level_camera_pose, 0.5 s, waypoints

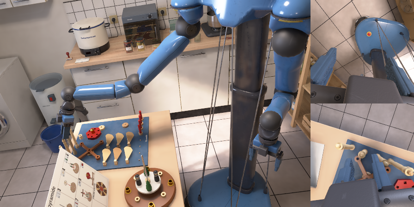R -579 814 984, -35 91 -21, -50 0 86, 35. L 339 882 746, 0 100 0, -76 0 65, 94. Base. Camera 1008, -8 57 82, 99 14 0
R355704496465591479450500586035 L585720436500600500424500565094 B500500500

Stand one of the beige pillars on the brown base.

R352713493465592480450500586035
